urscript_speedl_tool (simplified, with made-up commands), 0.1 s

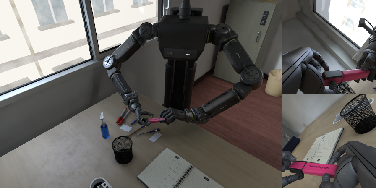R 36 688 700, 92 14 -36, -39 23 -89, 10, tips 14 23 91, 15 54 92, 5 39 52, -9 36 47, -18 35 43. L 79 650 667, -85 50 -18, 51 86 0, 14, tips 14 -20 91, 14 -57 92, 6 -36 56, -9 -34 53, -18 -33 48. Camera 774, -2 59 81, 100 4 0

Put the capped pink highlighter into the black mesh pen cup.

right: speedl(in_tool([-0.012, 0.000, -0.026, 0.00, 0.00, 0.00]), a=5)
right: rq_move(255)
right: set_thumb([0.000, 0.000, 0.000])
right: set_index([0.000, 0.000, 0.000])
right: set_middle([0.000, 0.000, 0.000])
right: set_ring([0.000, 0.000, 0.000])
right: set_little([0.000, 0.000, 0.000])
left: speedl(in_tool([-0.015, -0.001, -0.026, 0.00, 0.00, 0.00]), a=5)
left: rq_move(215)
left: set_thumb([0.000, 0.000, 0.000])
left: set_index([0.000, 0.000, 0.000])
left: set_middle([0.000, 0.000, 0.000])
left: set_ring([0.000, 0.000, 0.000])
left: set_little([0.000, 0.000, 0.000])
